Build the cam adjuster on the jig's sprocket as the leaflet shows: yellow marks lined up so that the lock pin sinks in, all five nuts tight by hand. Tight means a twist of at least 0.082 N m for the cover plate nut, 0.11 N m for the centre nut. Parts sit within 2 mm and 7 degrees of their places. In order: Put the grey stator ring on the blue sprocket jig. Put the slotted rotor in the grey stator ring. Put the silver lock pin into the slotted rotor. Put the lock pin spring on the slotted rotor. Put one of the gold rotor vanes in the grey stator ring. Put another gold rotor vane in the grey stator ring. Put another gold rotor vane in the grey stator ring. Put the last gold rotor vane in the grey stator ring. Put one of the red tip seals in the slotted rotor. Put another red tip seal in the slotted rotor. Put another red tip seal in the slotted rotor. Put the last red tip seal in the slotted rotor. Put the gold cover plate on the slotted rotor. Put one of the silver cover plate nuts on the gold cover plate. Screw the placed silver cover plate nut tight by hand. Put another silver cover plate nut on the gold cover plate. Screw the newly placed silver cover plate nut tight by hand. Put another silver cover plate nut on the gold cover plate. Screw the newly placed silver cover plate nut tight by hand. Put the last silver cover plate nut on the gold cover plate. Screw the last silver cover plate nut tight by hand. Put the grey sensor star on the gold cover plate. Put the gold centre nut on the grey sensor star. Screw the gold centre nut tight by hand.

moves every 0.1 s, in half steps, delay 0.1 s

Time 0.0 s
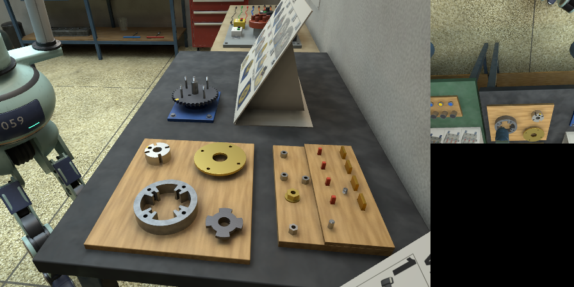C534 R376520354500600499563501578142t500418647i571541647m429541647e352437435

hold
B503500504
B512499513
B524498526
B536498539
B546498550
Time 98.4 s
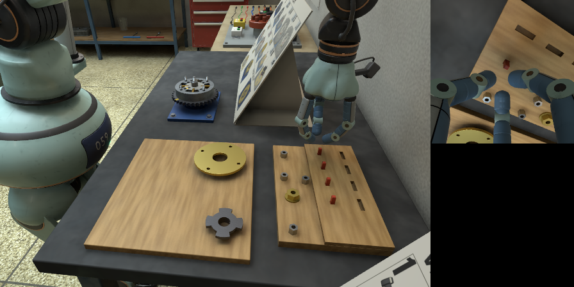C534 R551578376499600500488500401016t500484647i514508646m486508647e478476398

hold
hold
hold
R500508500
R500516502
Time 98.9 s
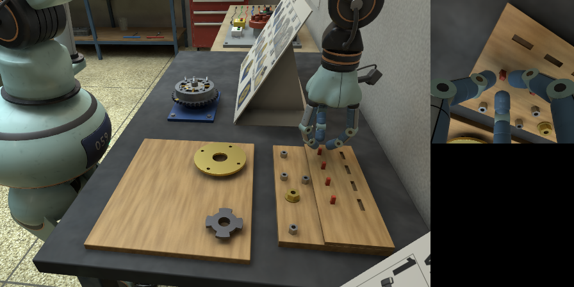C534 R552581376500600500489500401016t500484647i514508646m486508647e479478398

R502518501
R502514500t500505500i496498500m504497500
R500508500
Rt500506500m504497500
Rt500506500i496498500m505498500
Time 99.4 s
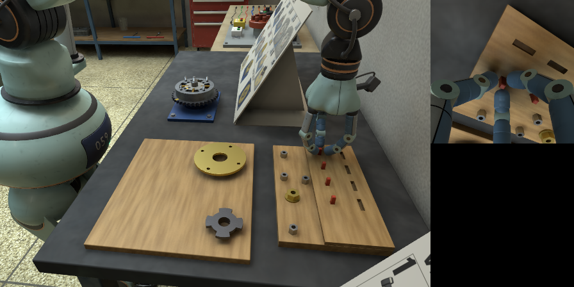C534 R552584376500600500488500401010t500487647i512507646m489506647e480479397

Rt500505500i496498500m505498500
Ri499500500m501500500
R500498500t500502498i497499498m503498497
R500488500
R500474500i497498498
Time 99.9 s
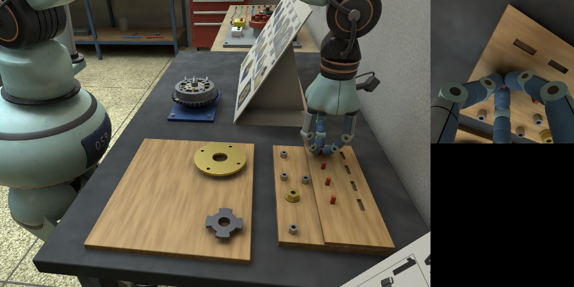C534 R552584376500600500488500401004t500492647i510506647m491505647e480479397

R492456502
R479446505500504500500
R444454517500512500500
R410468529500520500500
R389478536500524500500
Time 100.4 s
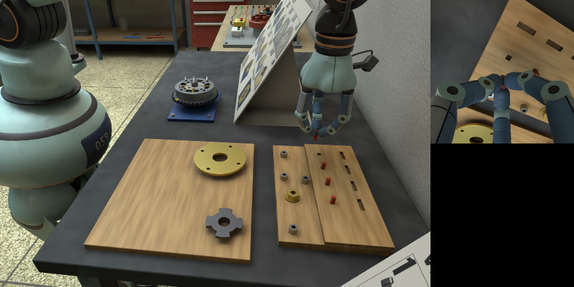C534 R547574378500600500485500401004t500492646i510505646m491505646e473470399

R382486538500526500500
R385490543500526502500
R389490551500526502500
R393488562500526502500
R400488573500528502500
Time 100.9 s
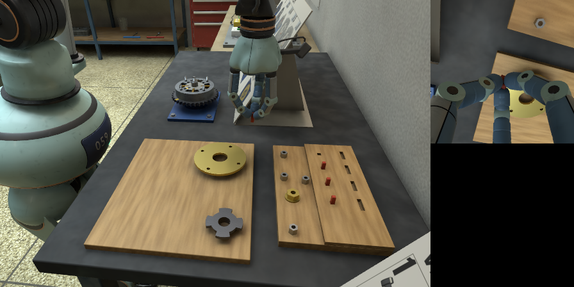C534 R514569390501600500460500408004t500492646i510505646m491505646e449447408

R411488585500528502500
R421490592500526502500m503500499
R430490603500526502500
R439490607502526501500
R445492609502524501500
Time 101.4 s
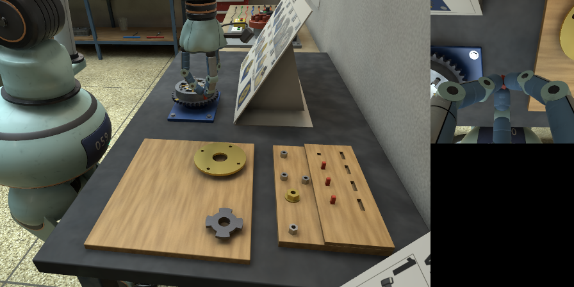C534 R493567412501600499440500420004t500492646i510505646m491505646e434440416

R450496602500524502500
R462514583500520500500
R476532555502512500500
R488530529502506501500
R498516509
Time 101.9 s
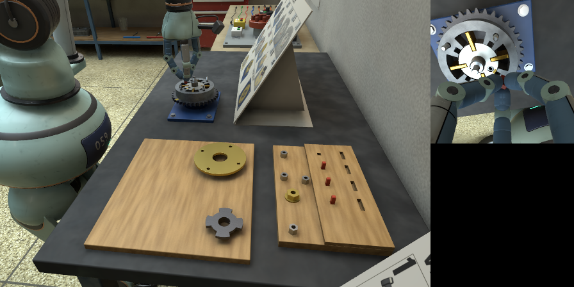C534 R481569435501600499426501432004t500492646i510505646m491505646e429438420

hold
hold
R500500502
hold
hold
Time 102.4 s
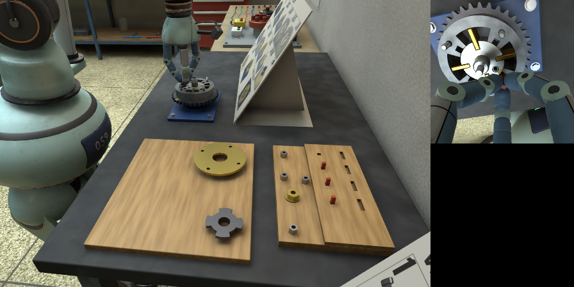C534 R481571436501600500426501433004t500492646i510505646m491505646e431439421

R500502500499504502500
R502506500495508503500
R502508501
R500508502499502502500
R500510500
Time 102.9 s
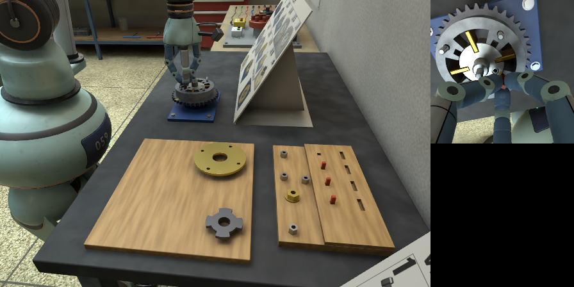C534 R481572437499600498423498436004t500492646i510505646m491505646e433439422

R500510498
R500506500
hold
R500502500
hold
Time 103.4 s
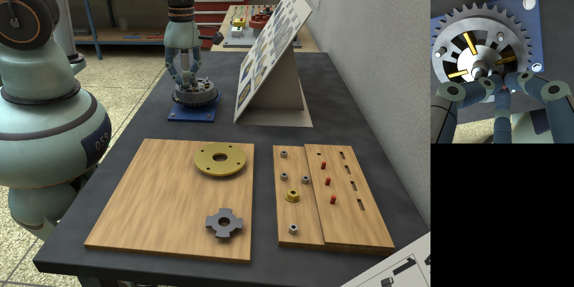C534 R481574437498600498423497436003t500493646i510506646m491506646e434440422

Rt500500501i497499499m502498499
Rt500500501i499500500m501499500
Rt500499500i501501500m499501500
Rt500497500i503501500m497502500
Rt500496499
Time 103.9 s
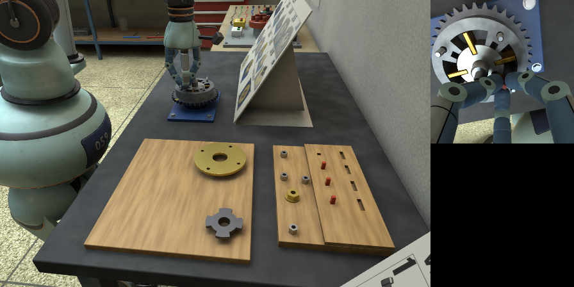C534 R481574436498600498423498436004t500493647i511506647m490506647e434440422

Rt500496500i502501500
Rt500496501i499500500
Rt500496502i499500500
R502496500t500493502i501500500m499501500
R505474495500498500500t500492502
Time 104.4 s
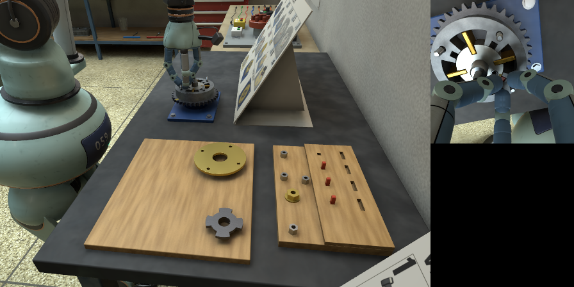C534 R480574436498600498423497436008t500492645i512507647m488507647e434440422

R512452483500496500500
R527462447500488500500i501501500
R543484412502478500500m499500500
R560500396502474500500
R570508395500474500500
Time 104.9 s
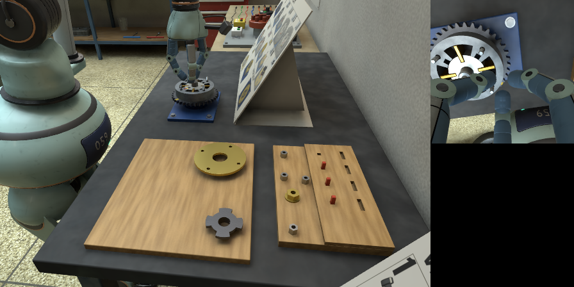C534 R486566425499600499429498429015t500484647i514508647m487508647e430438419

R579512399500472500500
R583514407500472500500
R590514411500472498500
R593514416500472498500
R598514418500472498500
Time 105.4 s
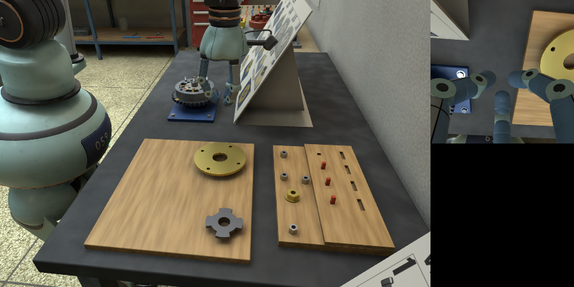C534 R510569397499600500452499412016t500484647i514508647m486508647e451448409

R600514419500472498500
R603512421500472498500
R601512423500474498500
R601516423500474498500
R595520431500474498500
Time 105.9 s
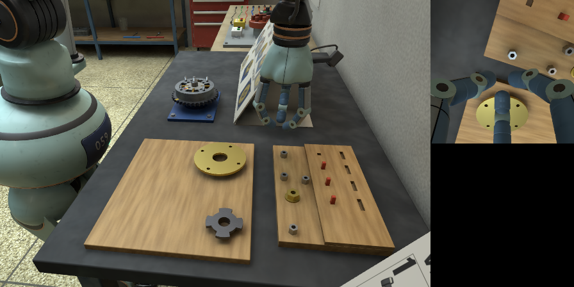C534 R537572376499600500475500403016t500484647i514508647m486508647e469466398

R574532446500480498500
R547542464500488498500
R523534482500494498500
R507518496
hold
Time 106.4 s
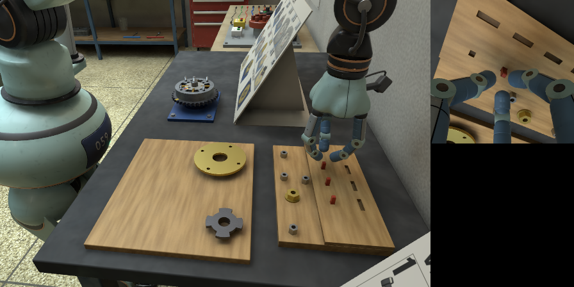C534 R551580365499600500488500401016t500484647i514508647m486508647e478479392

hold
hold
R500510500
R500516500
R500518500
